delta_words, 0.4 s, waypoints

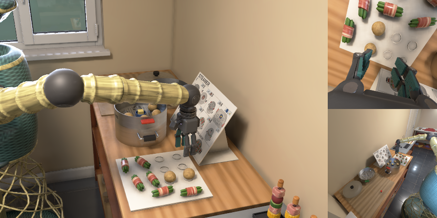R 109 800 1233, 0 100 1, -41 -1 91, 63. Base. Camera 927, 1 45 89, 100 -3 0

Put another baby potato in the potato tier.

R right 17 down 37 near 45 cw 3 B500500500
